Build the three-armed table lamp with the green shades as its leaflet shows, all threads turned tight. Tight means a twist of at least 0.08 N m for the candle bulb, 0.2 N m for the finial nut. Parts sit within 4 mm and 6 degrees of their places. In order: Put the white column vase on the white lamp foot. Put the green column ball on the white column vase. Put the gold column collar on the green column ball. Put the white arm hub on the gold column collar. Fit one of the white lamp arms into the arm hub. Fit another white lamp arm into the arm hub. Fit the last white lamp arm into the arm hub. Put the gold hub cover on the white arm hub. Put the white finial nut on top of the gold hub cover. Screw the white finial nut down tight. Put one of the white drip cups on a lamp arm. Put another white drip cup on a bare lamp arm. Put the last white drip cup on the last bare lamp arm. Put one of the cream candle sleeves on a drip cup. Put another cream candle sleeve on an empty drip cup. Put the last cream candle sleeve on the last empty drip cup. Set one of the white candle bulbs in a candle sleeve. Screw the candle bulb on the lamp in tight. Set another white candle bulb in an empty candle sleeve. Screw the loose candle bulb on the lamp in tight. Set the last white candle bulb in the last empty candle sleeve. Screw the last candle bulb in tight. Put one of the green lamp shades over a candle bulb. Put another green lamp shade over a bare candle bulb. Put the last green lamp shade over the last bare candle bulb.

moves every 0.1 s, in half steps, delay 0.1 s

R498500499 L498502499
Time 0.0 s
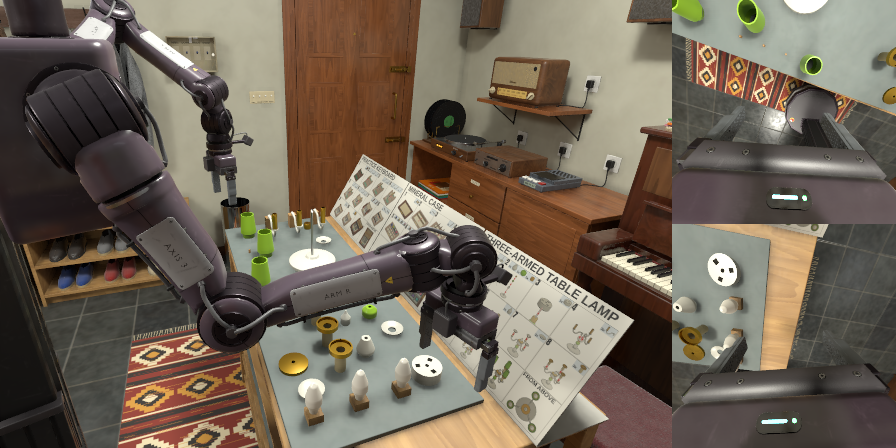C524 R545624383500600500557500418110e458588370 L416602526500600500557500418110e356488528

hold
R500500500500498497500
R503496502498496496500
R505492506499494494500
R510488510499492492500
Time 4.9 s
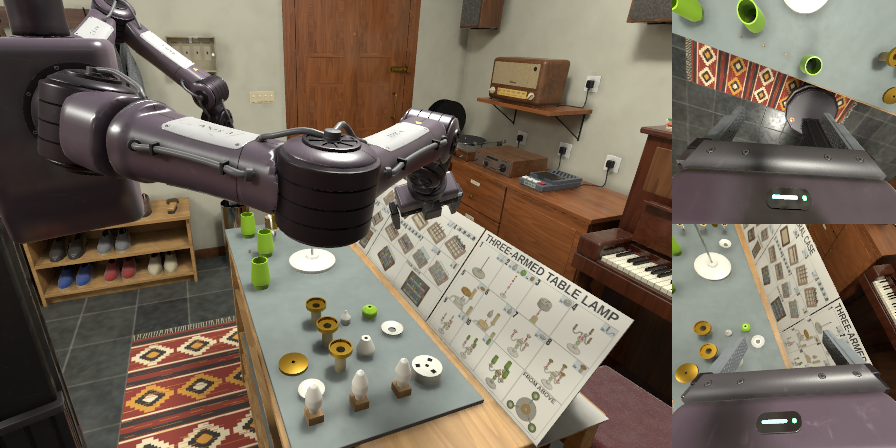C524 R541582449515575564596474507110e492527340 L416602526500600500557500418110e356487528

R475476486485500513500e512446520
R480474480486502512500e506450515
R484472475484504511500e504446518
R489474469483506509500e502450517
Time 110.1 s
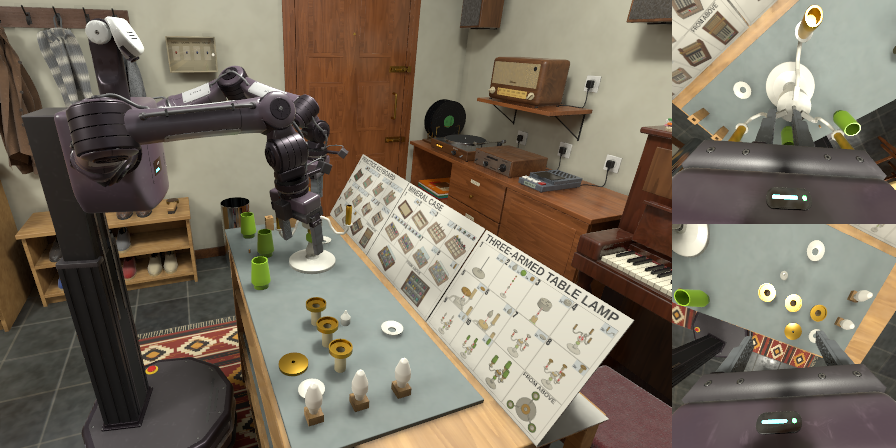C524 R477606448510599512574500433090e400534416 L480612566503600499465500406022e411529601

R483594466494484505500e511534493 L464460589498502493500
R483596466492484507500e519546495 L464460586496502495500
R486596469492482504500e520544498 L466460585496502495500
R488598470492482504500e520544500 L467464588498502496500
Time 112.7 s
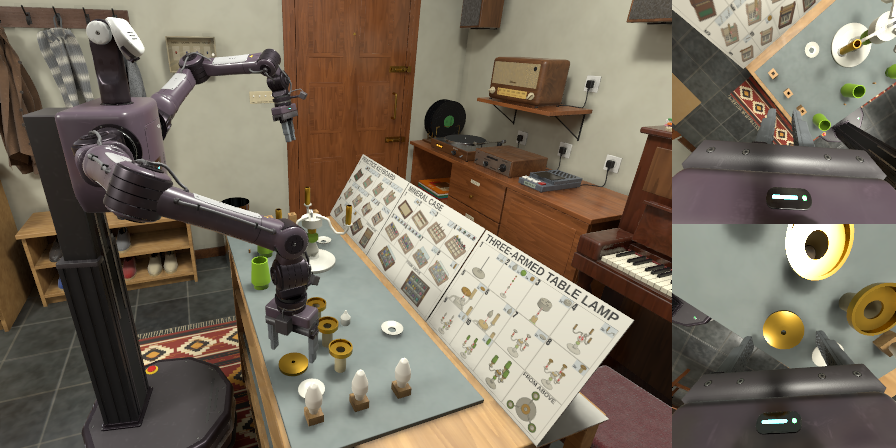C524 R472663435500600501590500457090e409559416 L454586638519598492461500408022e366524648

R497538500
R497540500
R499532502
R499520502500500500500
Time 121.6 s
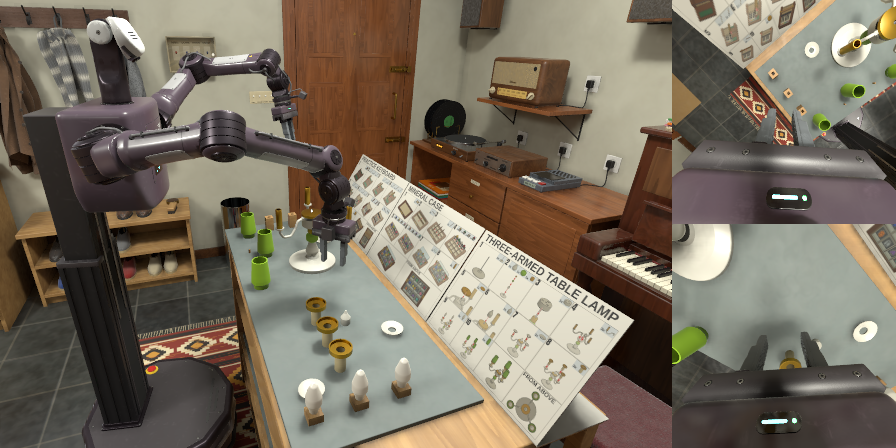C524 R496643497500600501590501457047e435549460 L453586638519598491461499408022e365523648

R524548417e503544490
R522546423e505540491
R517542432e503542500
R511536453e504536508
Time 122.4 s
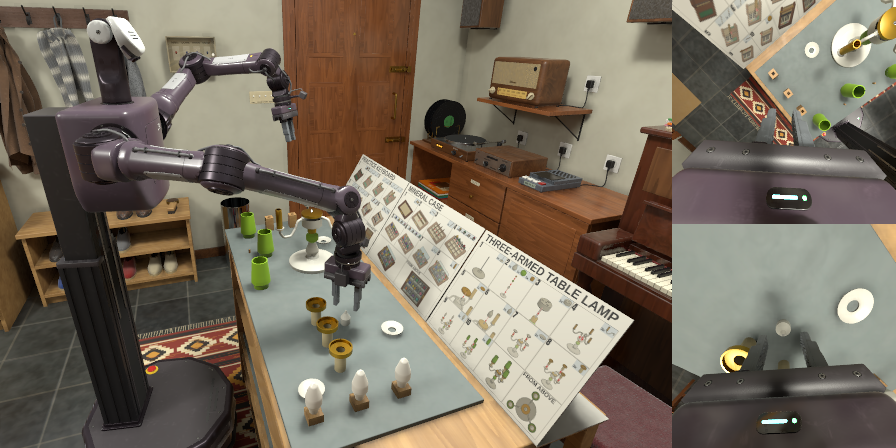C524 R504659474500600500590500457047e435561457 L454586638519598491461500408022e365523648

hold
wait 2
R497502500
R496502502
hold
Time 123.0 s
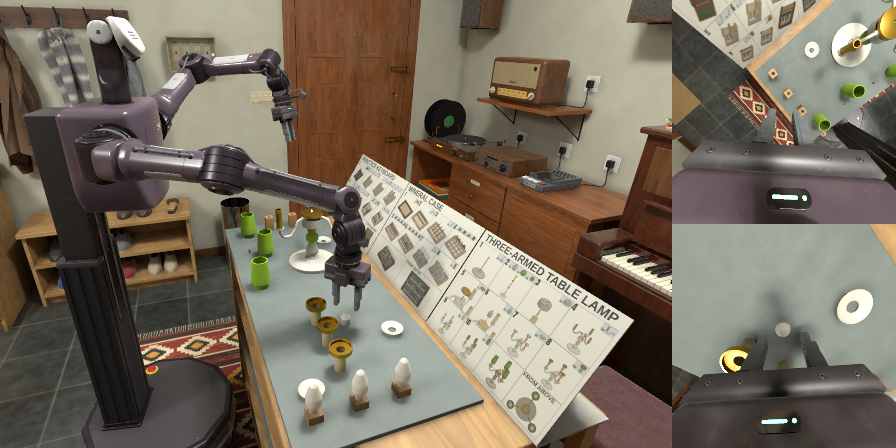C524 R504659474500600500590500457047e435561458 L453586638519598491461499408022e365523648

hold
hold
R497516498
R495532496
R494544498
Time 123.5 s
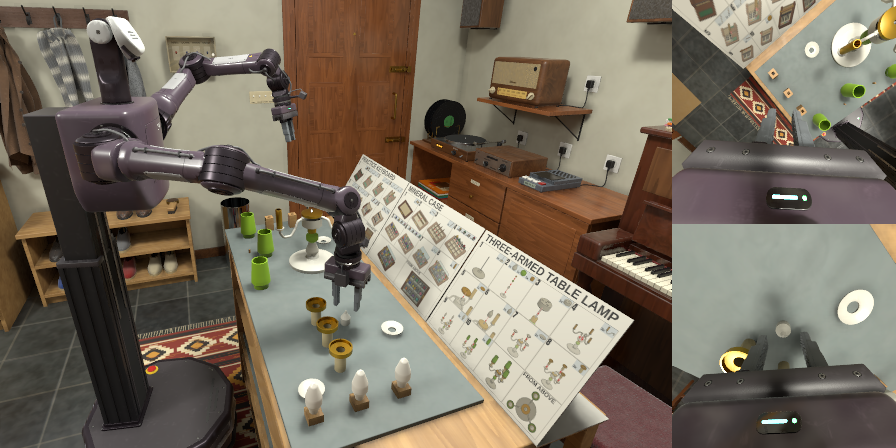C524 R504661474500600500590500457047e435564458 L453586638519598491461500408022e365523648

R496548499
R497542500501500498500
R496532499
R496516499
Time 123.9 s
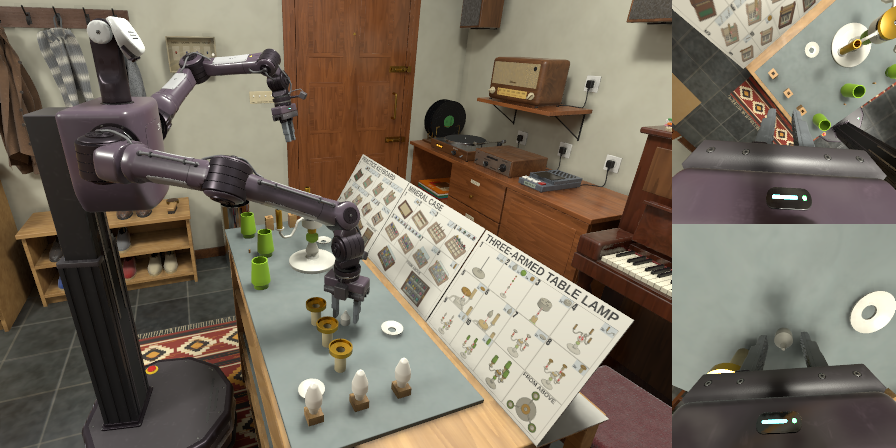C524 R504670474500600500590500457047e435570461 L454586638519598491461499408022e365523648

hold
hold
R497502498500500500460
R497502498500500500460
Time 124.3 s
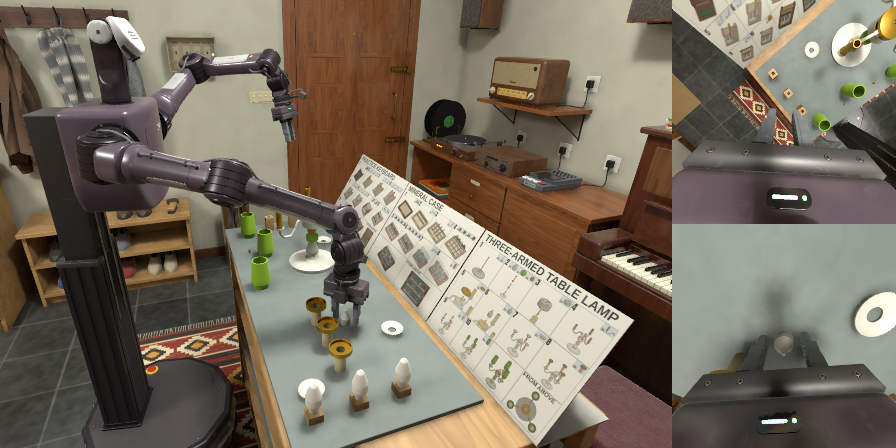C524 R504671474501600500590500457047e436570461 L453586638519598491461500408022e365523648

R496502499500500500460
hold
hold
R497500498500500500464
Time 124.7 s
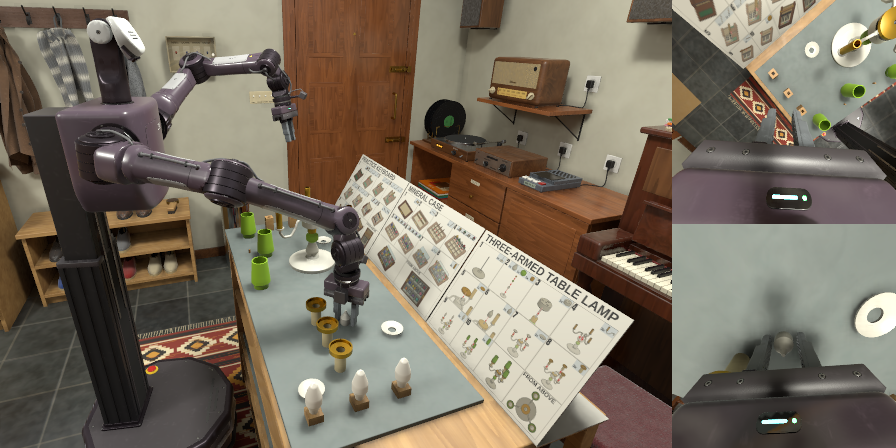C524 R504671474500600500590500457026e435570461 L453586638519598491461499408022e365523648

hold
hold
R494490505
R490474513
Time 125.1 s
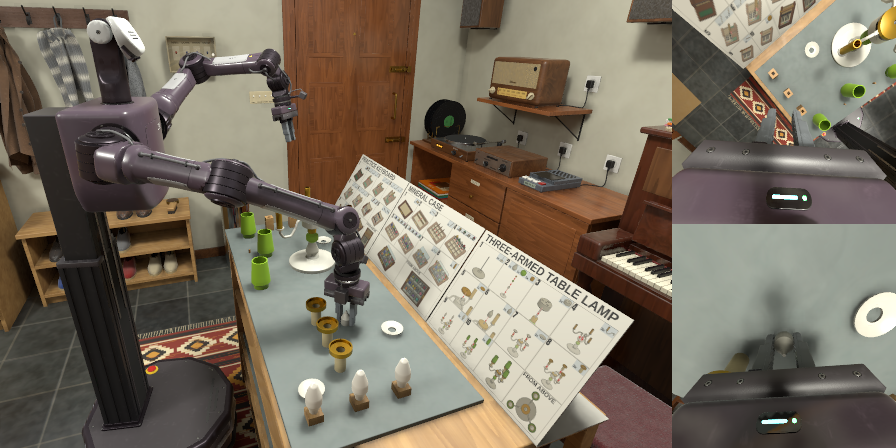C524 R503671475500600500590500457026e436569461 L454586638519598491461499408022e365523648

R485456529
R478446554
R473442570
R471440579
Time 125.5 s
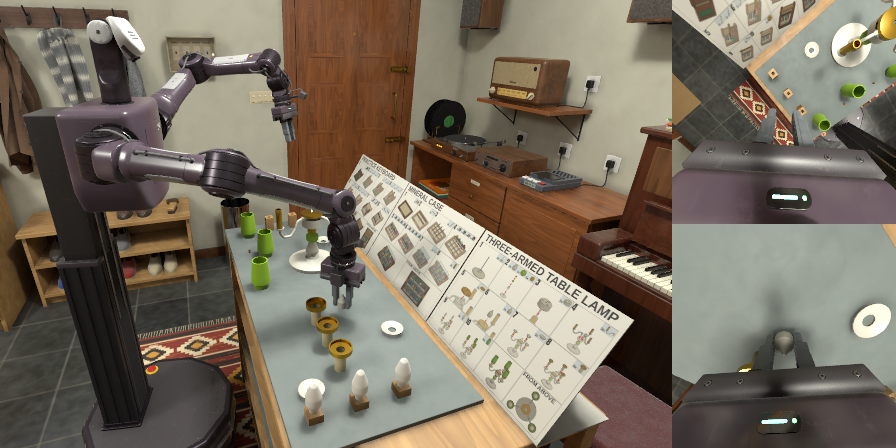C524 R500659485501600500590499457026e435562458 L453586638519598491461500408022e365523648

R470442583e506462522
R469442585e505464529
R469444585e505468536
R470446583e504468544
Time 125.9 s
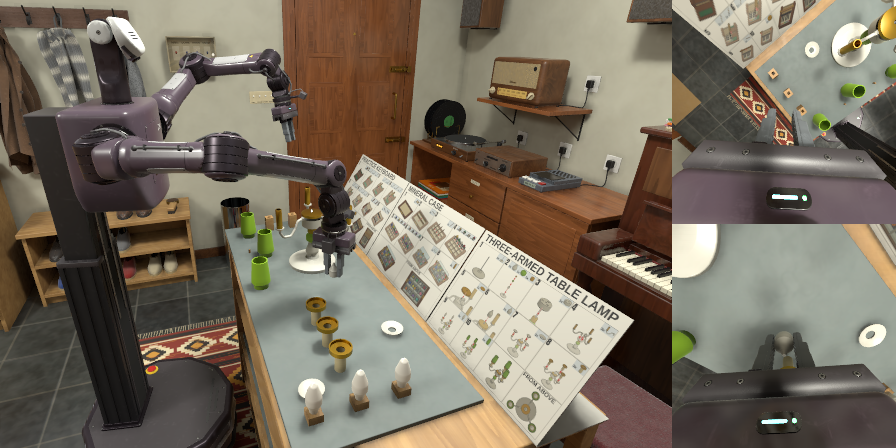C524 R494646504501600500590499457026e436554462 L453586638519598491461499408022e365523648

R470446583e502462550
R469444585e500460556
R469446585e496460560
R469448585e494462566
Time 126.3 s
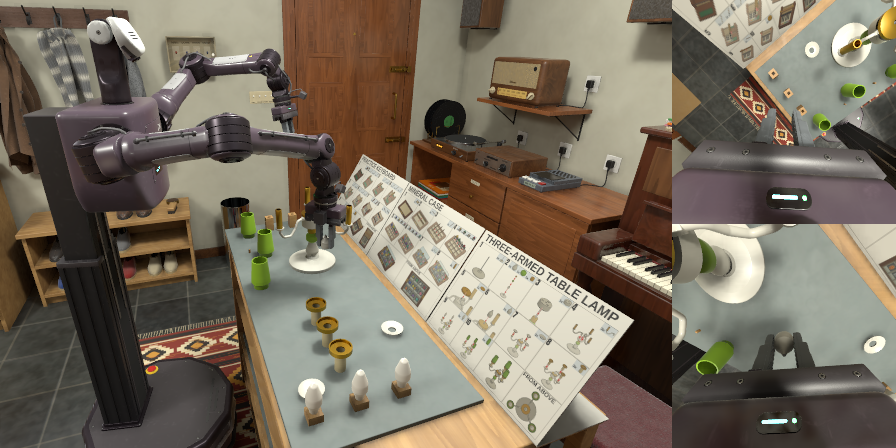C524 R487634524501600500590500457026e436545473 L453586638519598491461499408022e365523648

R469450585e489460570
R469450585e485464575
R469452585e480466578
R470456583e477476578
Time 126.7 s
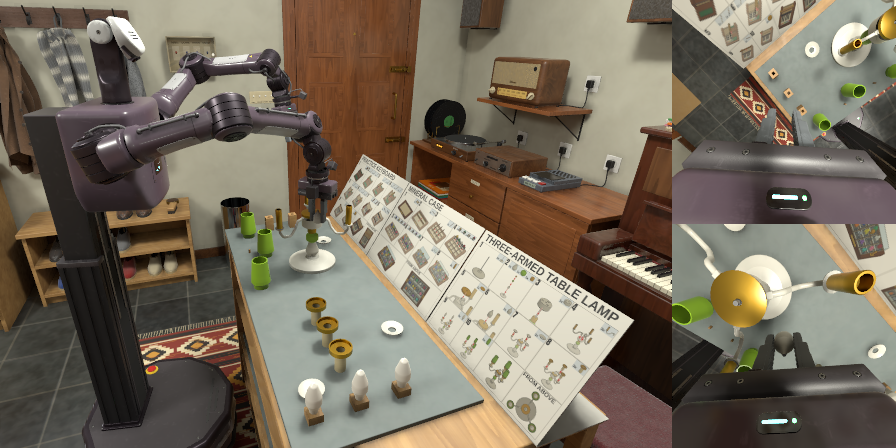C524 R481623543500600500590500457026e432537487 L453586638519598491461499408022e365523648

R473466573e477488571
R479482557
R486500535
R493516512
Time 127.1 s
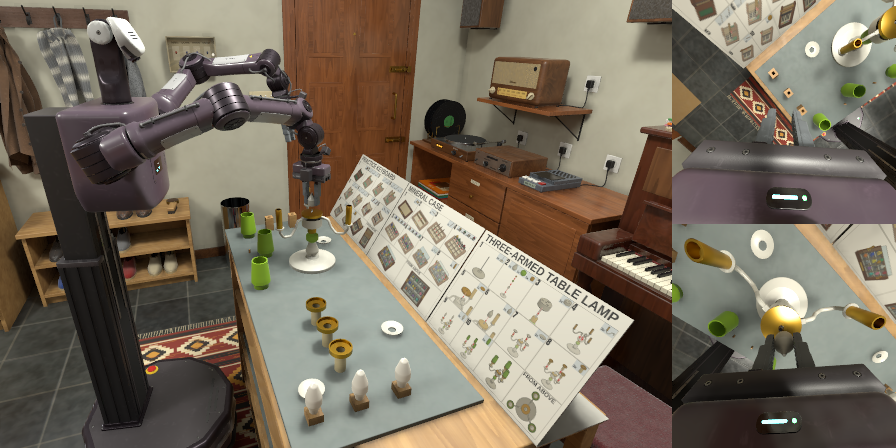C524 R477618557500600500590500457026e429535499 L453586638519598491461499408022e366523648

R497520498
hold
hold
hold
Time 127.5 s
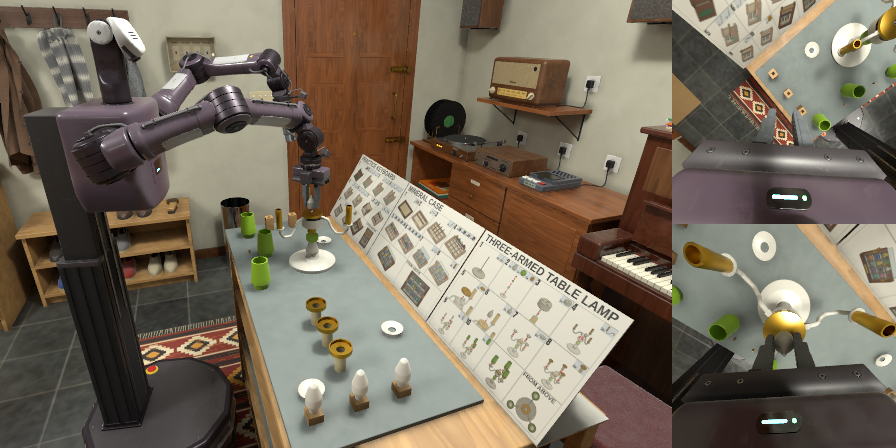C524 R477620557500600500590500457026e429537499 L454586638519598491461500408022e366523648

hold
R497502498
R498504496
R498508496
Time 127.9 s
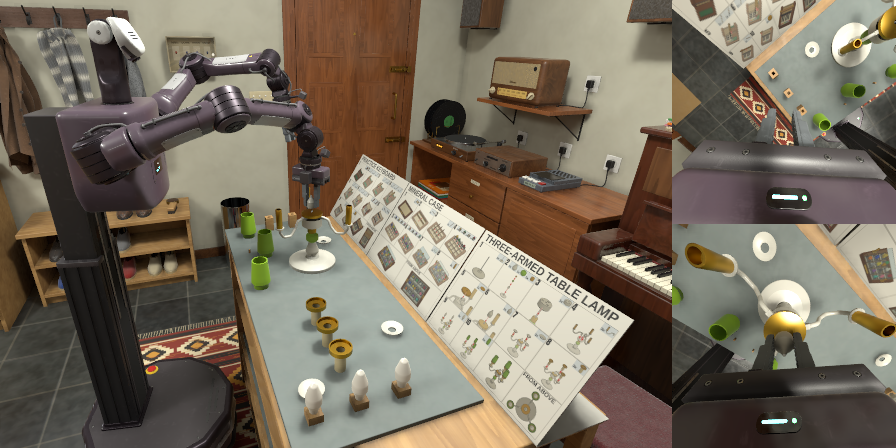C524 R477621557500600500590500457026e429537499 L453586638519598491461499408022e365523648

R498510496499500502500
R497510498
R497510498
R497510498
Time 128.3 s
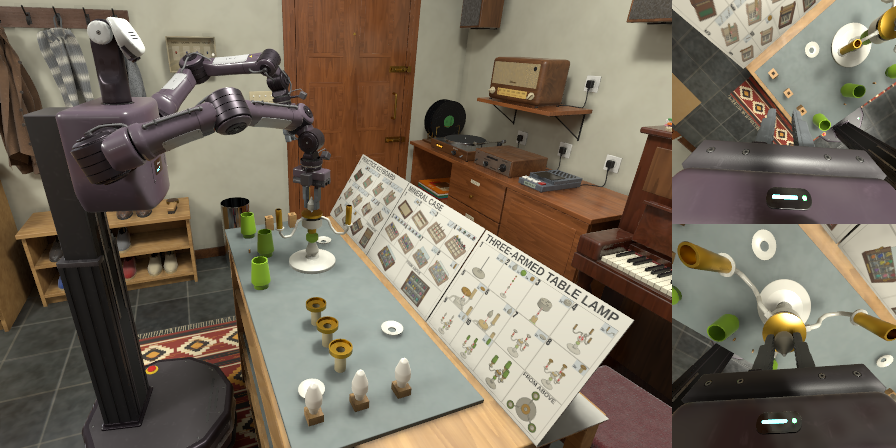C524 R477622557500600499590500457026e429538500 L453586638519598491461499408022e366523648

R496508495
R497500498
hold
hold
hold
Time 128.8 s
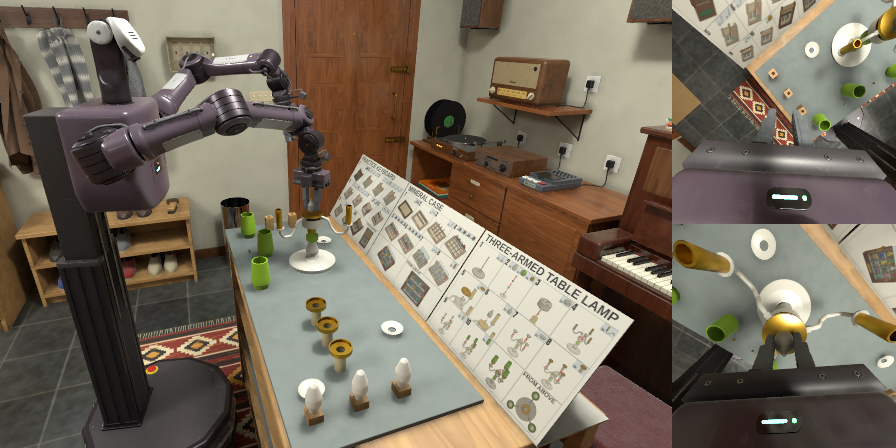C524 R477623557500600499590500457026e429539500 L453586638519598491461499408022e366523648

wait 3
R497502498
R497502498500506500500
R497502498500540500500e498504503
R497502498501574498500e501506506
R497502498500588500500e498504506
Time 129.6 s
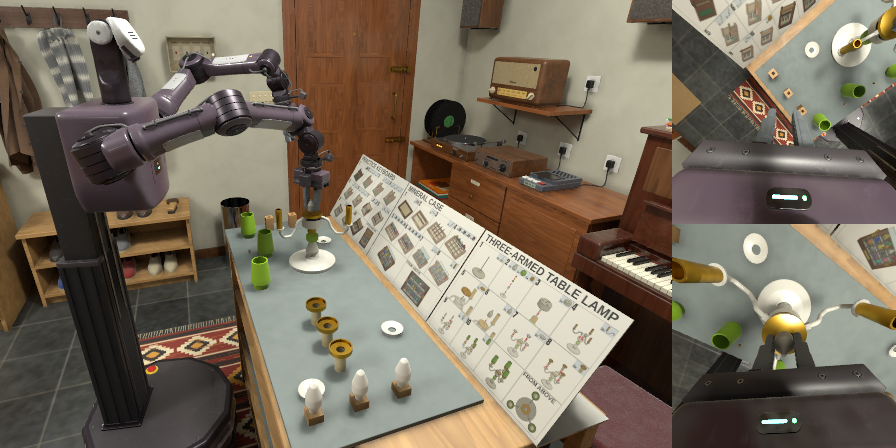C524 R477623557500600499574500433026e430539500 L453586638519598491461499408022e365523648

R497502498500592500500e496500505
R497502498500592500500
R497502498500586500510
R497502498500554500500e499508504
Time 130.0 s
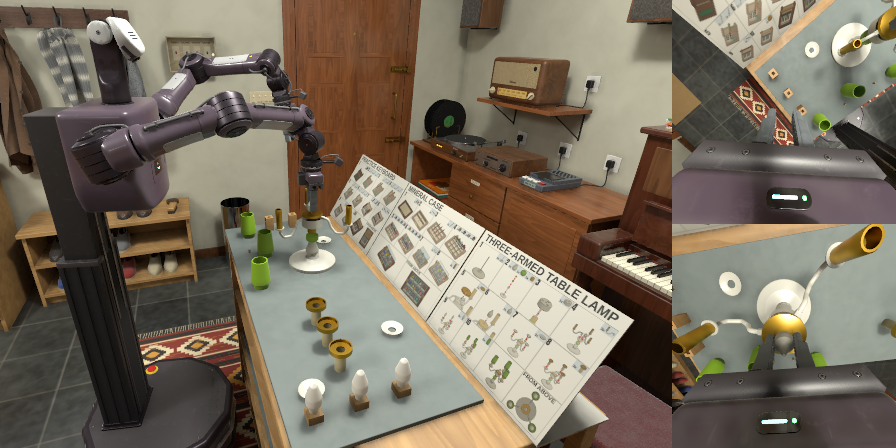C524 R477623557499600500514500401026e430541500 L453586638519598491461499408022e366523648

hold
hold
hold
R496502495
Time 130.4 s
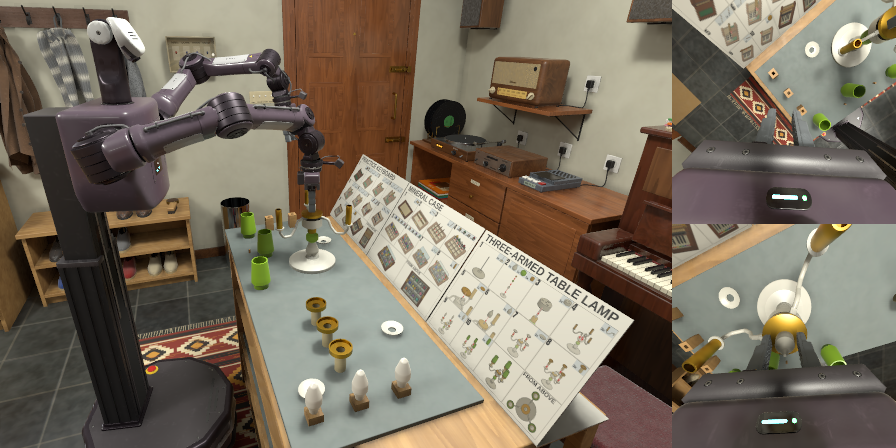C524 R477623557499600500507500400036e430540500 L453586638519598491461499408022e365523648

R496502495500492500500
R496502495500454500500
R497500498501414498500
R497500498501396498500
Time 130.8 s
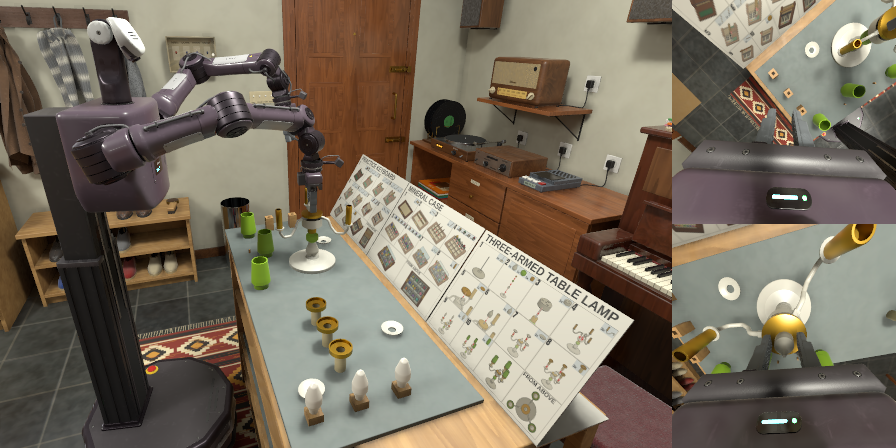C524 R477623557500600500540500408036e430539500 L453586638519598491461499408022e365523648

R495500496500392500500e486474515
R495502496500390500500
R498500496500392500500e491490511
R498502496500392500500e497502510
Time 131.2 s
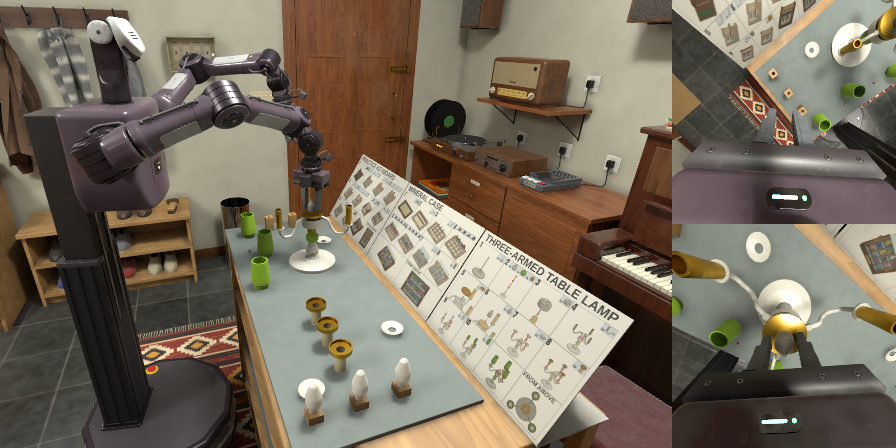C524 R477623557500600500595500468036e428534501 L453586638519598491461499408022e365523648

R497502498500392500500e499506507
R495502496500392500500
R495502496500392500500e497502508
R497500498500392500500e499508507
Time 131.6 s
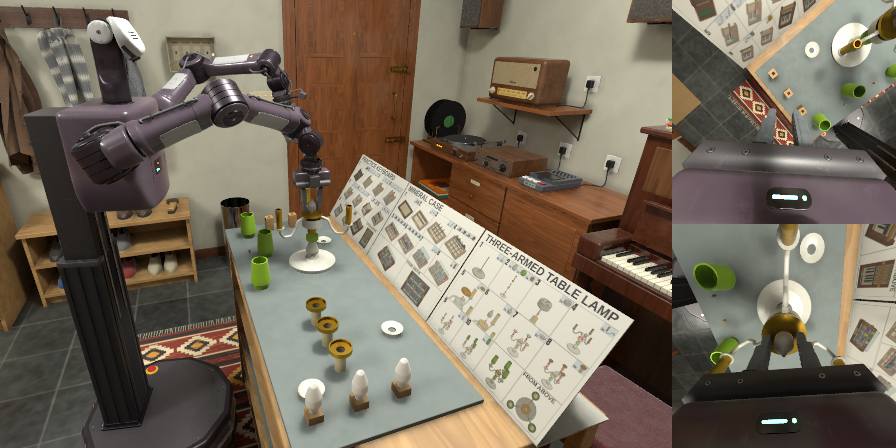C524 R477623557500600499587500549036e427534501 L453586638519598491461499408022e366523648

R498500496502392501500e499506507
R498502496500392500500e498502506
R498502496500392500500e498504509
R497500498500390500500e499506507
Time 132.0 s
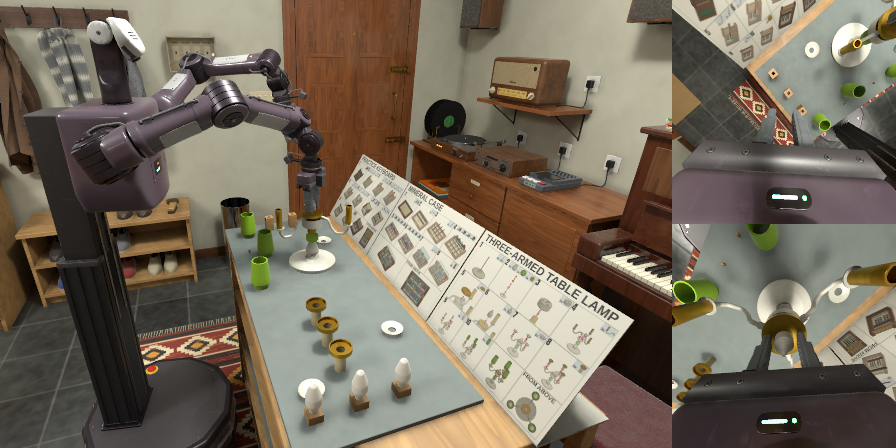C524 R477623557500600500523501597036e428534501 L453586638519598491461499408022e366523648

R495502496500392500500
R495502496500392500500e497498508
R497500498502392501500e499504507
R498500496502392501500e501506506
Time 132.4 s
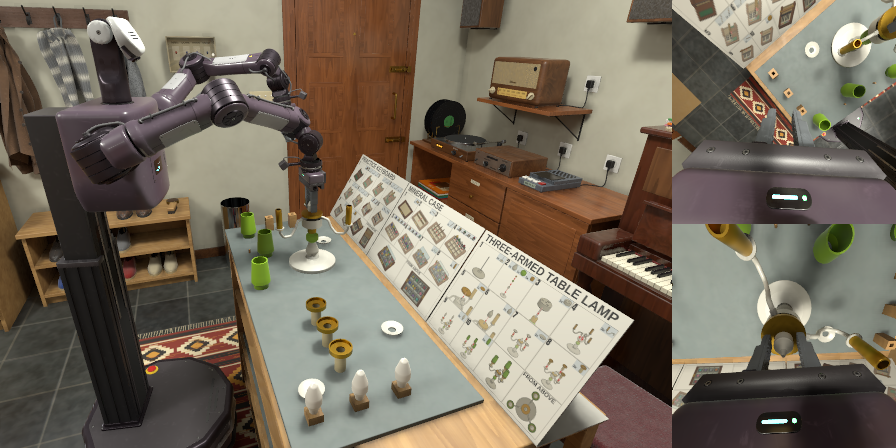C524 R477623557500600500444500583036e427533501 L453586638519598491461499408022e365523648

R498502496500392500500e498504506
R498502496500392500500e497502508
R497500498500392500500e497502508
R497500498502392501500e499506507
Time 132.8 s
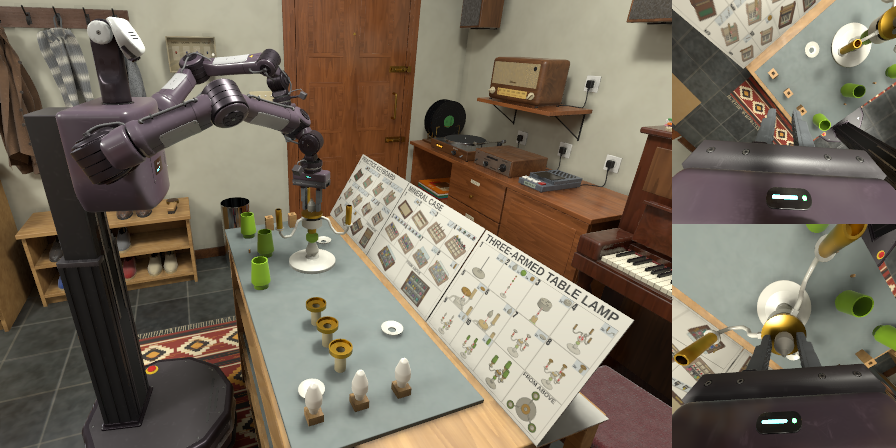C524 R477623557500600499401500514036e427533501 L453586638519598491461499408022e366523648

R497500498502390501500e498502509
R498502496500392500500e498504509
R498502496500400500500
R497502498500438500500
